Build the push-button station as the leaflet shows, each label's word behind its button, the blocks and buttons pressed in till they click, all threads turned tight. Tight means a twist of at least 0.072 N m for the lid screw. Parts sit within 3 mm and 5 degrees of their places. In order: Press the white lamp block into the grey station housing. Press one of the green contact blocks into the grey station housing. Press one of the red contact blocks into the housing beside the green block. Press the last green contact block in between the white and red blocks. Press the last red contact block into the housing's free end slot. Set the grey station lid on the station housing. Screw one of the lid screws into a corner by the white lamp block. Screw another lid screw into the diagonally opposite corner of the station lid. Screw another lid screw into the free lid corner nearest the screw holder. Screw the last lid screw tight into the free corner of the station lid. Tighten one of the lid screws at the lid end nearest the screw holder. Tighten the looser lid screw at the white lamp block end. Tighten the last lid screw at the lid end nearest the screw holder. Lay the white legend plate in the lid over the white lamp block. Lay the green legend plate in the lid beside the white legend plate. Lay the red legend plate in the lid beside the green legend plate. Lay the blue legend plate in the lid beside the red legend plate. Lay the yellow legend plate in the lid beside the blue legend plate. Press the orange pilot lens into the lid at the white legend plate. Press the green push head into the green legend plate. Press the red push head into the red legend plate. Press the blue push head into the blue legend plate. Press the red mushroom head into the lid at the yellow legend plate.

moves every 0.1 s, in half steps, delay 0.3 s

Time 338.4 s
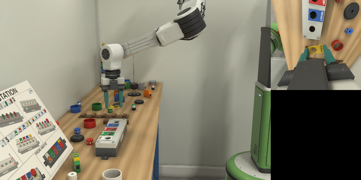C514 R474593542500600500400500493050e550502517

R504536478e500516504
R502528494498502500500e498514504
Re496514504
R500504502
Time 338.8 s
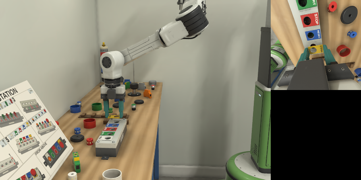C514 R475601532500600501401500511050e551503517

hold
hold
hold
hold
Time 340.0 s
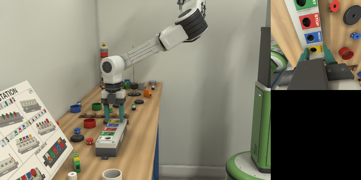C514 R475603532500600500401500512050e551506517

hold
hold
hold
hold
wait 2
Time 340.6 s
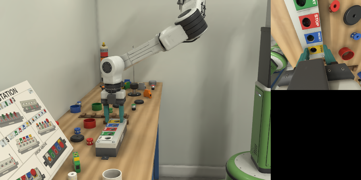C514 R475603532500600500401500512057e550506517

hold
R500482504500500500485
R498466514500498500500
R495462538502496500500
R489468566502496500500
R484476590502496500500
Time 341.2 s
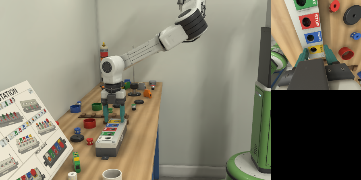C514 R475601533500600500401500512057e551504517

R482482604504494500500
R482486610504492500500e456522517
R482490612504490500500e454528521
R480492614504490500500e449530525
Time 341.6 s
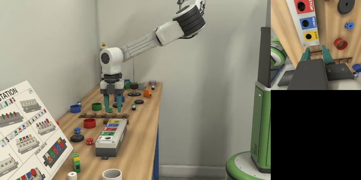C514 R472594551500600502400500508042e545503518

R482494614506490500500e445530529
R482494614506490500500e445532533
R480494614506490500500e443534539
R480496614506488500500e441536545
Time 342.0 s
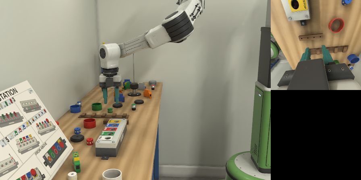C514 R468593576500600505400500500042e534510523

R480498614506488500500
R482498614506488502500
R482498614506488502500
R480498612506488502500
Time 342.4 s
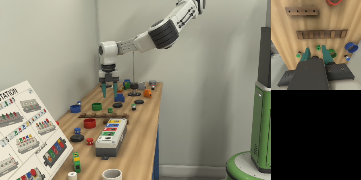C514 R465592598500600509400500492042e521517533

R480498614506488502500
R480498614506488502500e450532575
R480500614506488502500e454532579
R480502612506488502500e454526581
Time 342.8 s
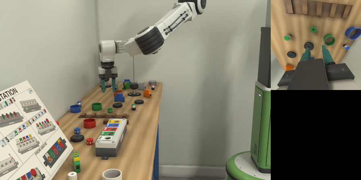C514 R461591623498599513401500483042e508523547

R482500612506490502500e456520583
R480500612506490502500
R480500614506490502500
R480502614504490502500
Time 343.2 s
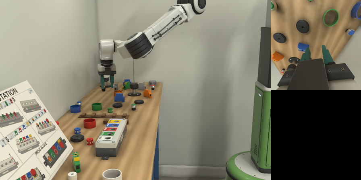C514 R457592648496599516403500474042e498529565

R480502614504490502500
R480504612504490504500
R480504612504492504500
R480506612504494502500
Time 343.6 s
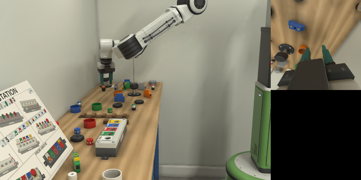C514 R452592676494598519406501466042e490530586

R480506610504494502500
R480508600504496502500
R482508588502498502500
R484510572
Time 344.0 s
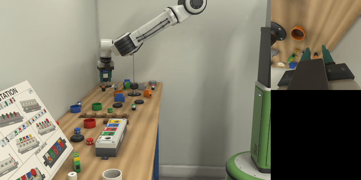C514 R448594701492597521408501461042e487528609

R489512558
R491514538
R492514522
hold
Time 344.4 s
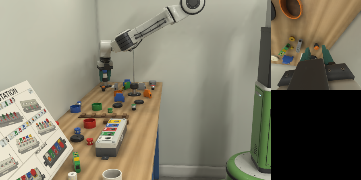C514 R446596716491597522408501460042e488525628

R498500502
hold
hold
hold
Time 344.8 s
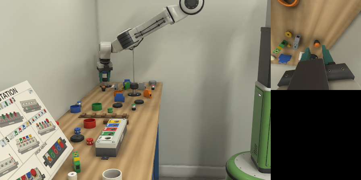C514 R445598720491597522408500460042e489524633

R496512504
R492526508
R492530510
R492528508
R494528508
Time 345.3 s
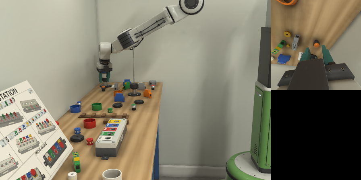C514 R444602721491597522408500460042e490525635

R496528508
R498524506
R498520504
R498512502
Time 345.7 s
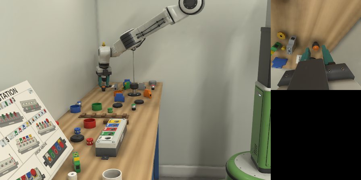C514 R442608723491597522408500460042e494525642

R500508502
hold
hold
hold
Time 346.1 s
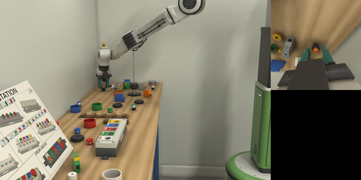C514 R442611724491597522408500460042e496526645

R500500500500498502460
R500500500500500502460
R500500500500500500460
R500498500
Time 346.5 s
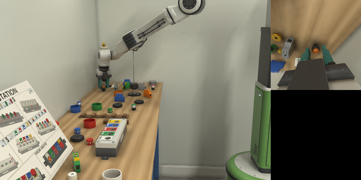C514 R442611724490597522408499460042e496526645

R502498500500500500466
hold
R500500500
hold
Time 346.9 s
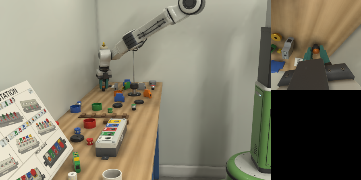C514 R442611724490597522408500460027e496526645

hold
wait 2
R500478500
R500456500
R500436494500498500500
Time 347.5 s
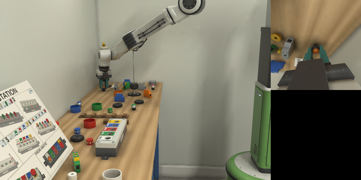C514 R442611724490597522408500460026e496526645

R504426484500494500500
R505430448500486498500
R510446410500478498500e477518382
R514464386500472498500
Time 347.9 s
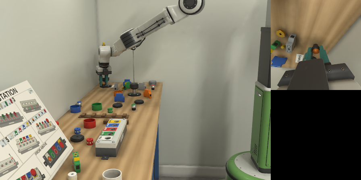C514 R442599722489597522409499458026e490523636

R517476380500468500500
R517484376500464500500
R515486374500462498500
R515490374498458498500
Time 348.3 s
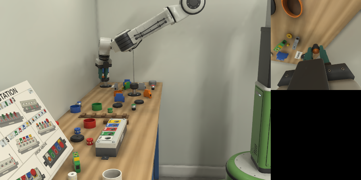C514 R445589700485597520419500441026e487528609

R515494374498456498500
R515496374498454498500
R515496374500452498500
R517496374500450500500
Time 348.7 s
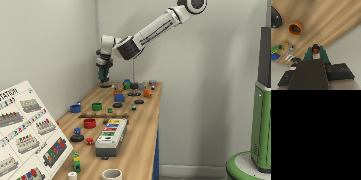C514 R447587676480597516437500422026e494536586

R517498374498450500500
R517498374498450498500e556510427
R515500374498448498500e550492423
R515500372498446498500e546478419
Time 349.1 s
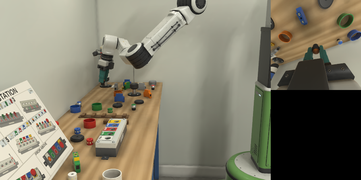C514 R450585649476597508469500405026e508542569

R517500374500446498500e546470419
R517498374500448498500e550472425
R517498374498448498500e561486441
R517500376498448500500e557478443
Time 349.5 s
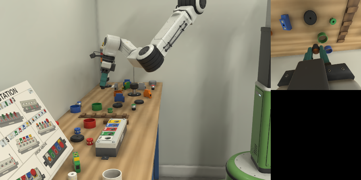C514 R454585622475597498508500400026e518539551

R519500376500448500500e557474445
R519500376500448500500
R519500376500450498500
R517500376498452498500
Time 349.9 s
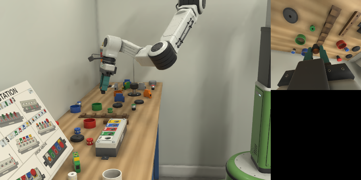C514 R457585594478597489545500411026e531534538

R517498376498454500500
R519500376500456500500
R519500376500456500500
R519502378498458500500
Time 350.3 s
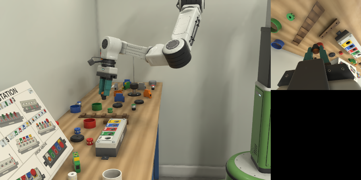C514 R461585567484597482575500434026e544534532

R519502378498462500500
R519502376500466500500
R517502376500468500500
R517502378498470500500
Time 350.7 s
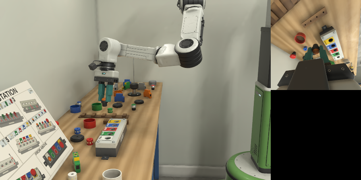C514 R466585536492597477593500465026e553532529

R517504382498474500500
R518506392
R514506404500496502500
R510506422
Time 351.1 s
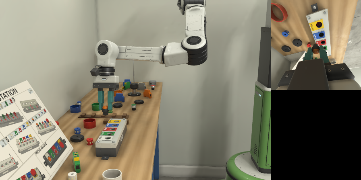C514 R469586513497597476599499484026e556529526

R509508438
R505510458
R503510474
R502506488
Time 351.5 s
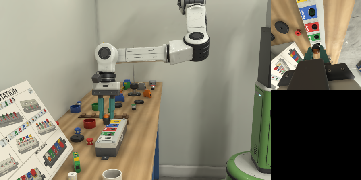C514 R471588493497597476599500488026e557526524

hold
hold
hold
hold
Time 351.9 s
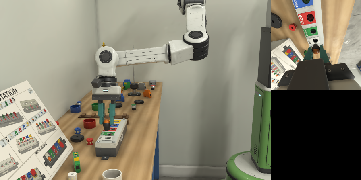C514 R472590488497597476599500488026e556525524

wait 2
R500514500
R502530500
R502534502
R500528502
R500522500
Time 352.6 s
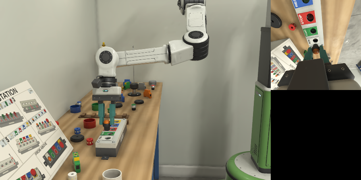C514 R472593488497597476599500488026e556527525

R500516500
R500508500
R500506500
hold
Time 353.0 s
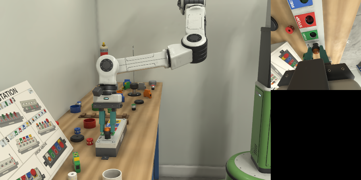C514 R472598488497597476599500488026e555529526

hold
hold
R500506500
R500514500
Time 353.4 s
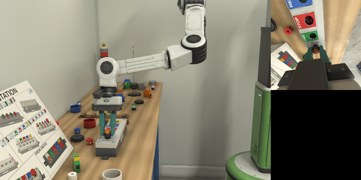C514 R472599488497597476599500488026e555529527

R500520502
R500520502
R502522500
R502528500
